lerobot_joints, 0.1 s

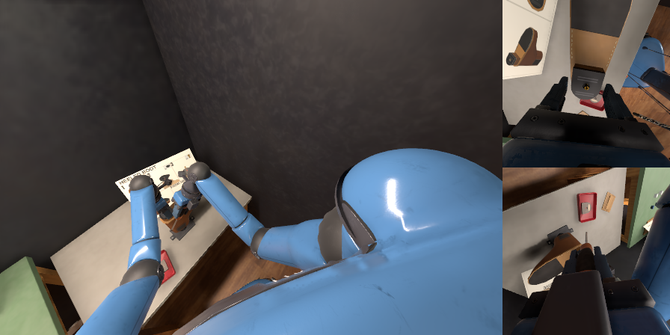R joints -20 18 107 30 -107 -162, 500 49 358, 6 54 -84, -28 82 50, 30. L joints -9 32 69 0 -101 121, 618 128 242, 0 0 -100, -93 -36 0, 66. Torso joints 843. Base. Camera 97 -40 986, 56 -33 -76, -51 -86 0
{"right_j1.pos": -19.6, "right_j2.pos": 18.4, "right_j3.pos": 106.5, "right_j4.pos": 30.4, "right_j5.pos": -106.8, "right_j6.pos": -162.0, "right_grip.pos": 32, "left_j1.pos": -9.3, "left_j2.pos": 32.4, "left_j3.pos": 68.5, "left_j4.pos": -0.3, "left_j5.pos": -101.0, "left_j6.pos": 120.6, "left_grip.pos": 70, "t1.pos": 843.5, "forward.pos": 0.0, "left.pos": 0.0, "turn_left.pos": 0.0}

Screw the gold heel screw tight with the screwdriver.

{"right_j1.pos": -20.6, "right_j2.pos": 19.9, "right_j3.pos": 105.1, "right_j4.pos": 29.2, "right_j5.pos": -106.8, "right_j6.pos": -162.3, "right_grip.pos": 0, "left_j1.pos": -8.5, "left_j2.pos": 33.3, "left_j3.pos": 72.3, "left_j4.pos": 0.4, "left_j5.pos": -105.5, "left_j6.pos": 120.5, "left_grip.pos": 70, "t1.pos": 843.6, "forward.pos": 0.1, "left.pos": 0.0, "turn_left.pos": 0.0}
